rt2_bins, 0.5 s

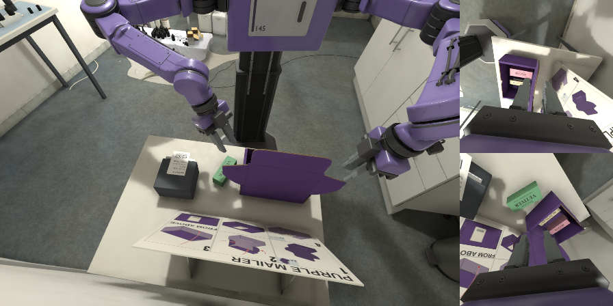R 478 -182 183, 30 39 -87, -67 73 10, 31. L 614 116 240, -4 -20 -98, 98 -19 0, 28. Base. Camera 840 -196 693, -54 4 -84, 4 100 2

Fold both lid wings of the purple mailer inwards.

0 133 97 146 138 105 198 174 128 128 128 128 128 128 180 128 128 128
